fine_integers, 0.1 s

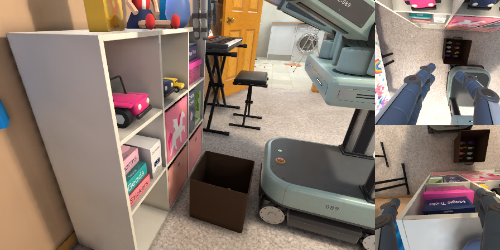R 653 -147 896, 0 0 -100, 0 100 0, 126, tips 0 -75 146, 12 74 147, -12 74 147. L 532 406 876, 0 0 -100, 0 -100 0, 35, tips 0 41 150, 12 -12 156, -12 -12 156. Camera 340 1044 897, 31 -84 -44, -94 -35 0
65322,-14744,89564,-2,-31411,11,12610,0,-7487,14559,1152,7360,14675,-1151,7360,14675,53206,40633,87603,31411,-4,-5,3527,0,4071,14979,1151,-1166,15565,-1152,-1166,15565

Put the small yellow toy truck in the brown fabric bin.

65144,-14741,89583,-2,-31413,5,12610,0,-7487,14560,1152,7360,14675,-1151,7360,14675,53250,40461,87508,31407,-279,-8,4389,0,5071,14679,1151,-1125,15556,-1151,-1125,15556
